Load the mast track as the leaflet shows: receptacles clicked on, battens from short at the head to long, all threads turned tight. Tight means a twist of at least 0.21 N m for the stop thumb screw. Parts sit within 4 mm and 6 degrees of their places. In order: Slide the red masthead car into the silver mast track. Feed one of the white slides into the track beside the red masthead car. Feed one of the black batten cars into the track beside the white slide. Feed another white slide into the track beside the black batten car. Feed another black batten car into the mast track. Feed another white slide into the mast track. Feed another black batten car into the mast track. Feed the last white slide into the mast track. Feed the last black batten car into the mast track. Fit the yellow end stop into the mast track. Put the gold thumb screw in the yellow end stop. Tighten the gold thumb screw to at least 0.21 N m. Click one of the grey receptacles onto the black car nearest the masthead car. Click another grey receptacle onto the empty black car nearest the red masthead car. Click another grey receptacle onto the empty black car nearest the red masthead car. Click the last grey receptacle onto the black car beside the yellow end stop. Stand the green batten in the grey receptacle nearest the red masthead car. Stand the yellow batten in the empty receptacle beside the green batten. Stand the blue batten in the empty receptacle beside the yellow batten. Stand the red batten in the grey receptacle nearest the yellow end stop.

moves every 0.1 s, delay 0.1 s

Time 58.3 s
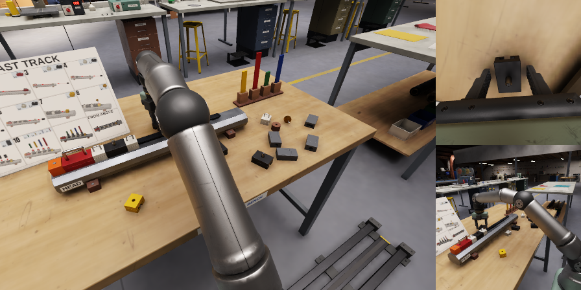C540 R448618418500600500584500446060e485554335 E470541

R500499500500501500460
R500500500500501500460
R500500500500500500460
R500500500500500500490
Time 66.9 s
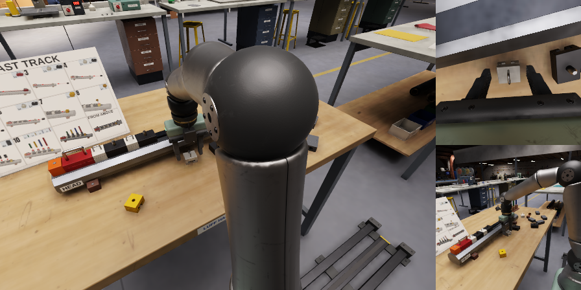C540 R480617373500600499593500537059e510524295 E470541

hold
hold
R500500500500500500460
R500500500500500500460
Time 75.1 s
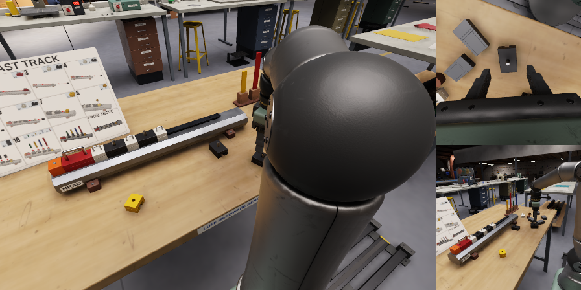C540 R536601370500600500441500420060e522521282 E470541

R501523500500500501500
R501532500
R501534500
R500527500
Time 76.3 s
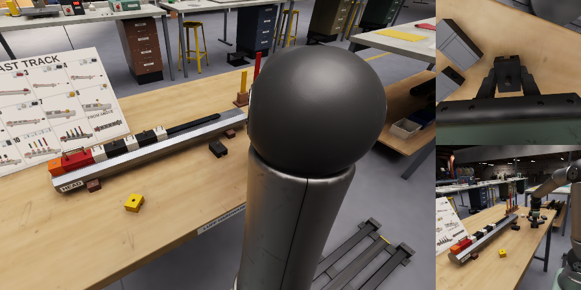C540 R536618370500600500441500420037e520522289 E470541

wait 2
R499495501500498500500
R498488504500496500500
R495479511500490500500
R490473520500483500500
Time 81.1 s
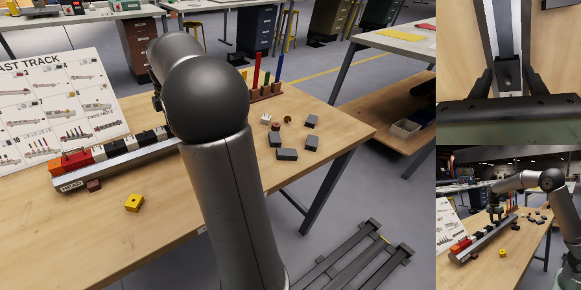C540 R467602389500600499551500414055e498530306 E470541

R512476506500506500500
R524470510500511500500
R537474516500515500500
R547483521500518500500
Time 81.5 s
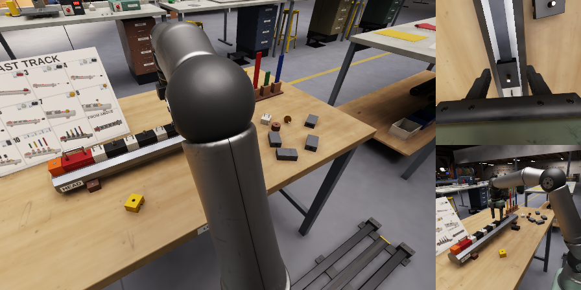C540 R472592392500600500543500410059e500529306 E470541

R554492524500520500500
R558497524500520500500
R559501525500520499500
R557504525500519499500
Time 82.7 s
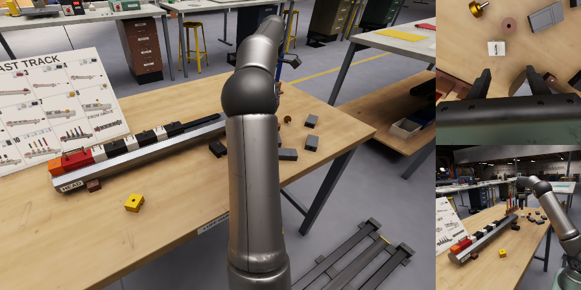C540 R543597422500600499461499408059e517545336 E470541

R509507503
hold
R500499500
hold
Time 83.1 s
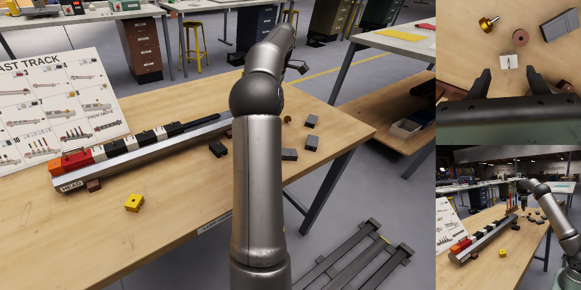C540 R549601424500600500456500410059e519548339 E470541

R500502500
R499507500
R499514500
R500524499
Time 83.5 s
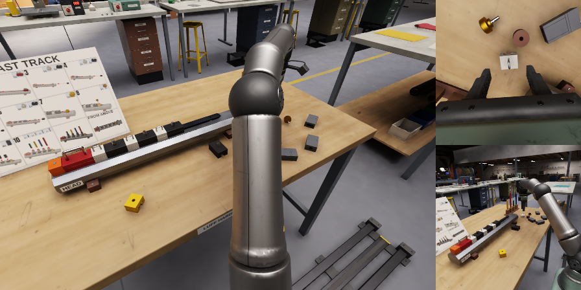C540 R549603424500600500456500410059e519548339 E470541

R501530499499499500500
R500529500
R500524500
R500515500
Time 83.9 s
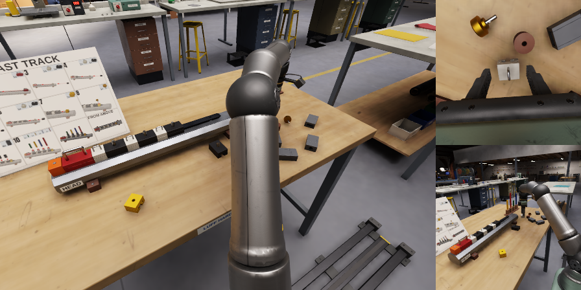C540 R549614424500600499457499410059e518549340 E470541

R500509500
hold
hold
R500500500500500500460
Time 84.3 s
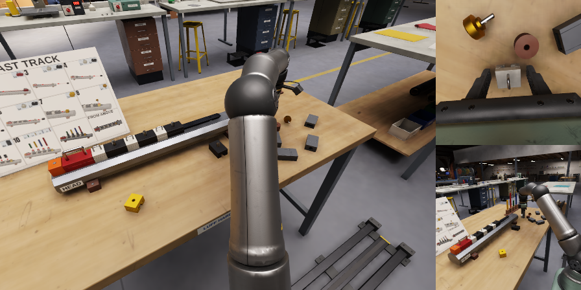C540 R549618424500600499457499410059e517549341 E470541

R500500500500500500460
R500501500500500500460
R500501500500500500490
R500501500500500500490
R500501500500500500490
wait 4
R500494500500499500500
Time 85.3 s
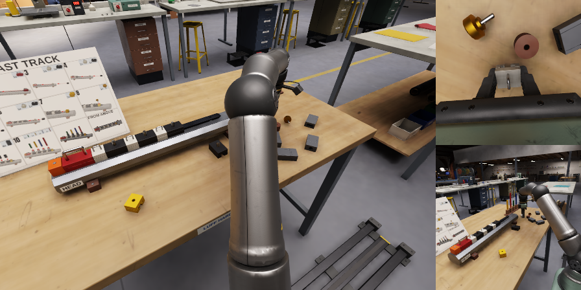C540 R549618424500600499457499410037e517549341 E470541

R497486499500497500500
R489474497500490500500
R479465496500482500500
R467465492500474500500
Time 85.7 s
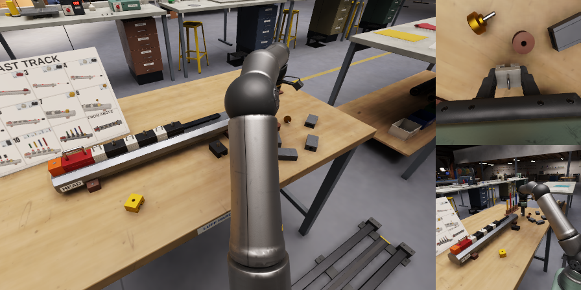C540 R547612424500600499463499407037e517548339 E470541

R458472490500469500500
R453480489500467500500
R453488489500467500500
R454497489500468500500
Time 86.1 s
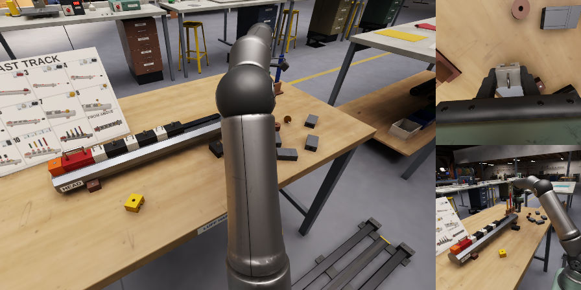C540 R530599420500600500507500400037e512541331 E470541

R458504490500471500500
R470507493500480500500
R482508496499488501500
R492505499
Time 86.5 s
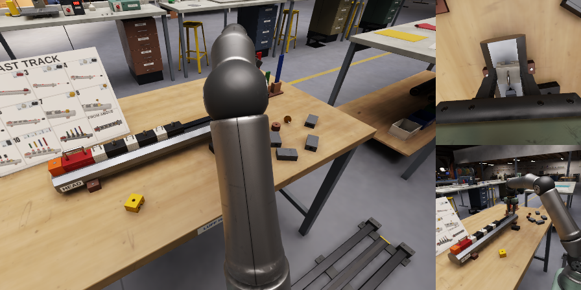C540 R512600415501600500549500413038e508538325 E470541

R498503500500499500500
hold
hold
R498502499499500501500
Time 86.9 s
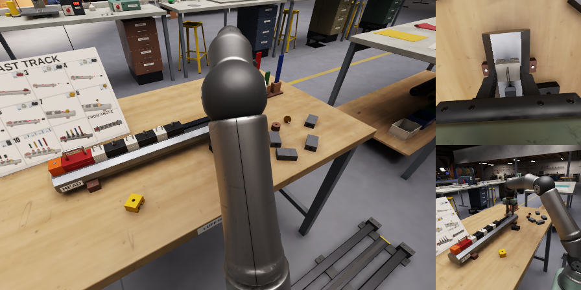C540 R511601415501600500551500414037e508537325 E470541

R497500498
R497499497499501502500
R497498498
R499498499
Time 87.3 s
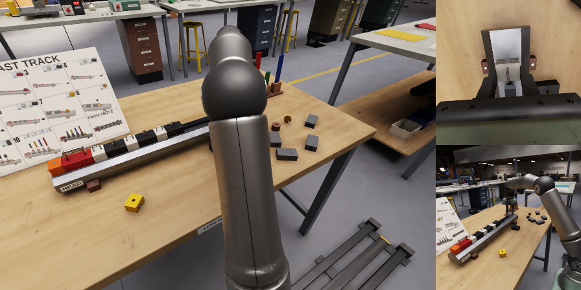C540 R509601414499600499551500414037e508537325 E470541

hold
hold
hold
R497501499
R494502496
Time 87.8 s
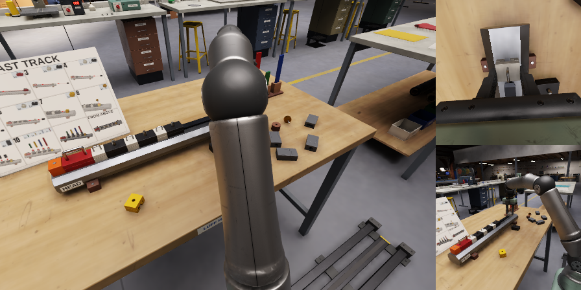C540 R509600414498600499551500414037e508537324 E470541

R489501493
R483500490
R473500485
R465500479
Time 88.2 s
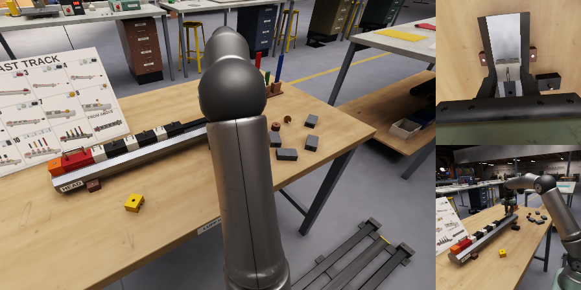C540 R504601411498600499551500414037e506536322 E470541

R458500474499500500500
R455500473
R458500475
R464500479
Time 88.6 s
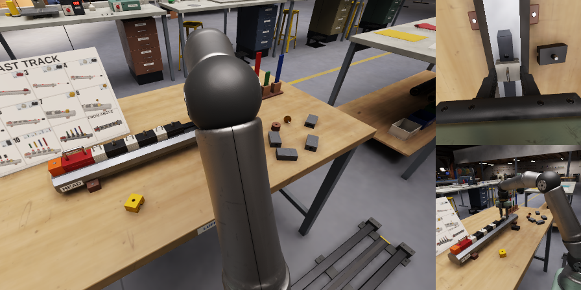C540 R487600401499600499551500414037e503532313 E470541

R477500486
R488500493
R495500497
R498500499
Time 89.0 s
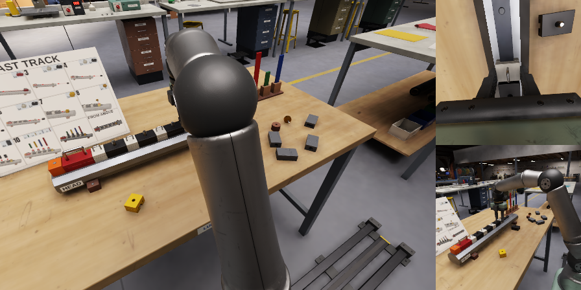C540 R476600394499600498551499414037e500530309 E470541

hold
hold
R500500500500500500519
hold
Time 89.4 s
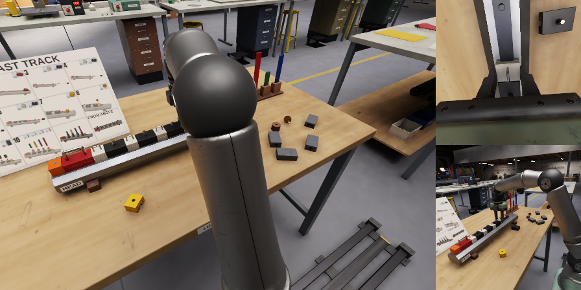C540 R475600394499600498551499414037e501530309 E470541

hold
hold
R501496500
R501490500500501500500
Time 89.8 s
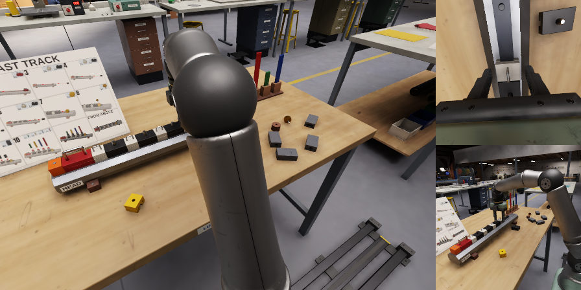C540 R475600394499600498551499414056e501530309 E470541

R503482499500506500504
R506476497500514500500
R510477495500522500500
R515486494500528500500
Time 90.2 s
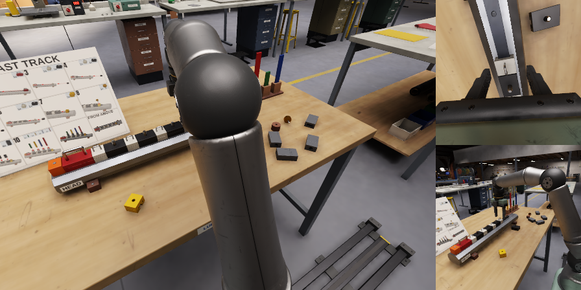C540 R478591393498600499533500405060e502529306 E470541

R519494493500532499500
R520500491500534499500
R520504490500534500500
R522506490500534500500
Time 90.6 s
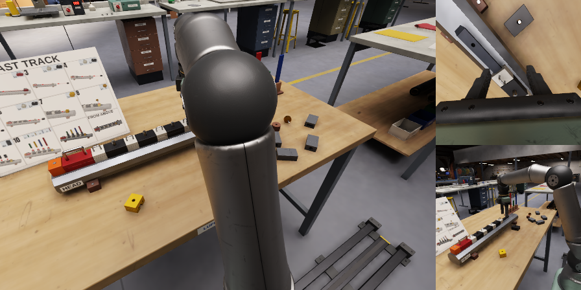C540 R486590390499600500489500401060e504527302 E470541

R522509490500534499500
R521511491500533499500
R521513491500532499500
R520516491500531499500
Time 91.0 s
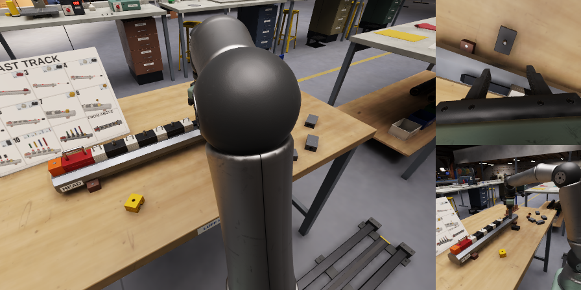C540 R495594386499600500441500419060e508525297 E470541

R517516492500526500500
R512514494499518500500
R506509497499510500500
R502504499
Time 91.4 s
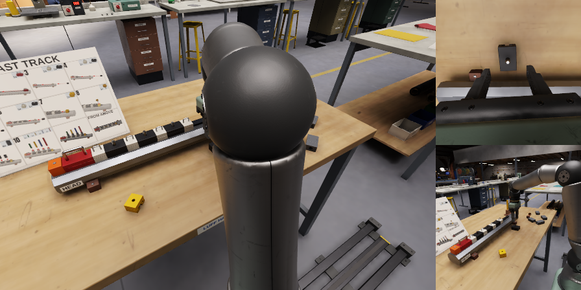C540 R502601382500600500417499444060e510524294 E470541

hold
hold
hold
R500511500
R500523500501500499500
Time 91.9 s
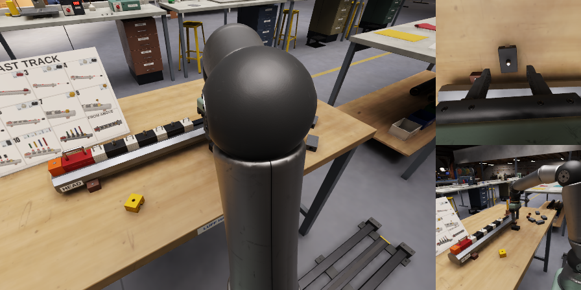C540 R502601382500600500417499445060e510524294 E470541

R500532500
R500534499
R501526500500499500500
R500515500
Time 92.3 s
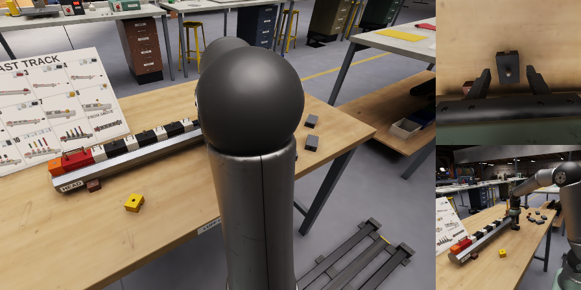C540 R502614382500600500417501445060e508525297 E470541

R500507500
hold
hold
R500500500500500500460
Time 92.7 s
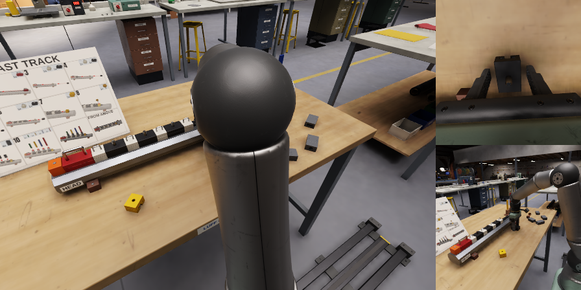C540 R502618382500600500417501444060e507525298 E470541

R500500500500500500460
R500500500500500500460
R499500500500500500490
R499500500500500500490
R500500500500500500490
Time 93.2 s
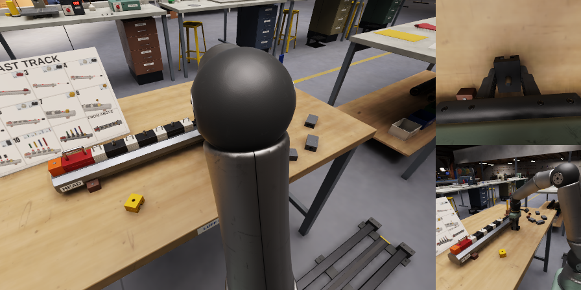C540 R502618382500600500417500444037e507525298 E470541

hold
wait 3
R500495500
R500488501500498500500
R501475504500493500500
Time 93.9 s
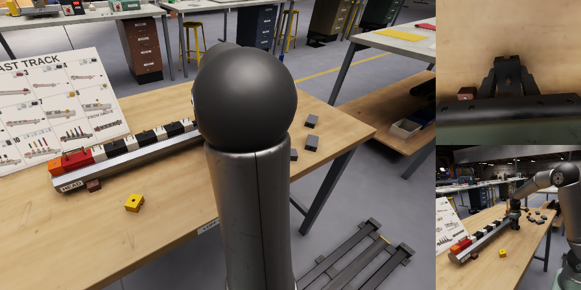C540 R502616382500600500417501444037e507525298 E470541

R503465508500487500500
R504463513500479500500
R505467518499473500500
R506474522499471500500
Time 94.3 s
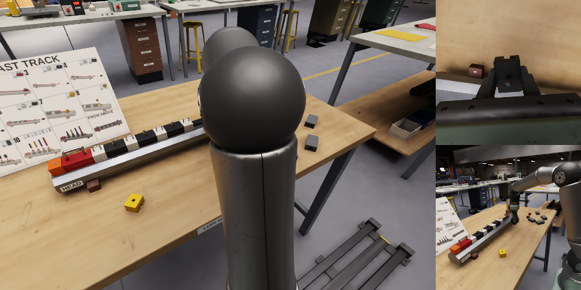C540 R504600388500600500438500421037e509525299 E470541

R508480524500470500500
R508485525500469500500
R508489526500469500500
R508494526500469500500
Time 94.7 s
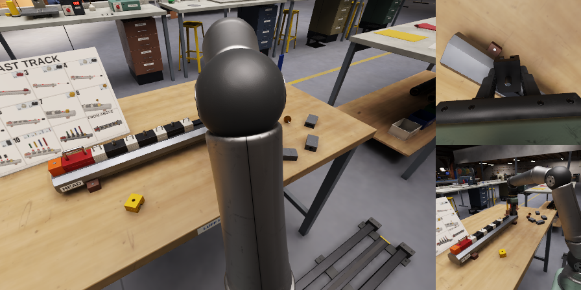C540 R507593397500600500475500403037e508528306 E470541

R508497525500469500500
R508502525500469500500
R507506524500470500500
R506512523500473501500
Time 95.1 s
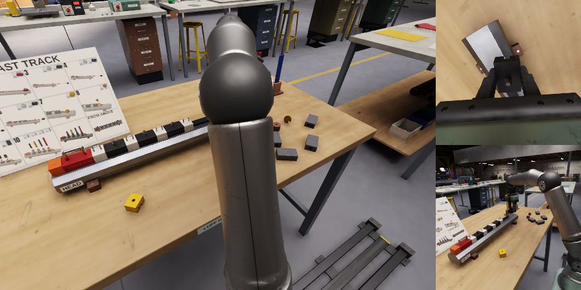C540 R510593408500600499522499402037e508533317 E470541

R506517520500477501500
R505518513501485500500
R502514507501492500500
R501507503500496500500
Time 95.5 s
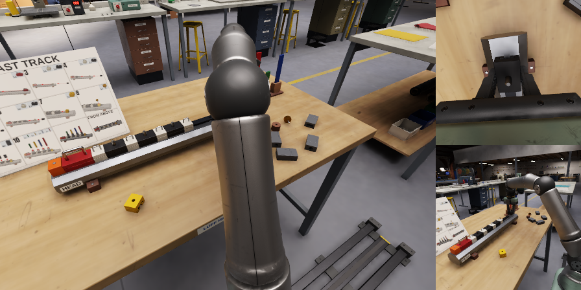C540 R512600416500600500549500413037e509538325 E470541

hold
hold
hold
R498502498
R495505496501501499500
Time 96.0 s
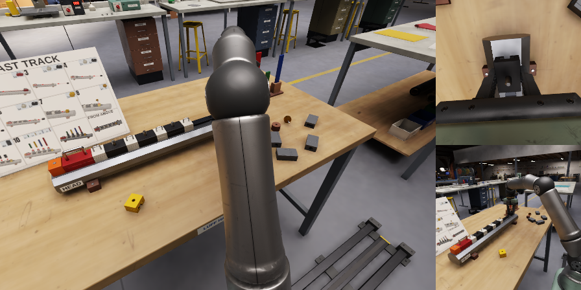C540 R512601416500600500551500414037e509538326 E470541

R491503495
R487500492500500500500
R481499489
R474500485
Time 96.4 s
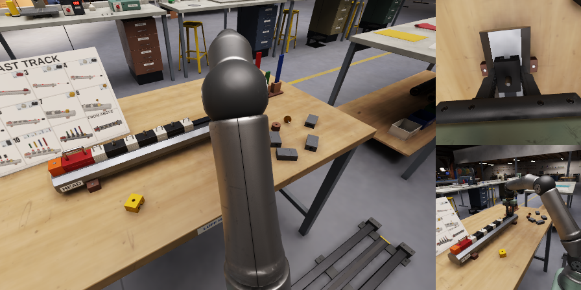C540 R509603414500600500551500414037e508537324 E470541

R466500480
R461499476
R463499478
R471499483
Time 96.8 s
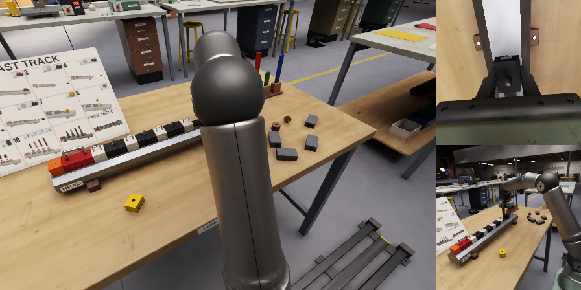C540 R495603406500600500551500414037e504533316 E470541

R482499489
R491499494
R497499498
hold
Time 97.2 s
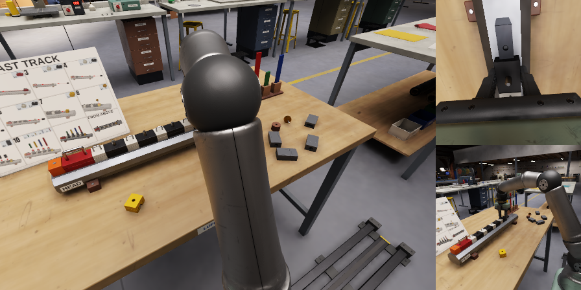C540 R486603400500600500551500414037e502531312 E470541

hold
R500500500500500500518
hold
hold
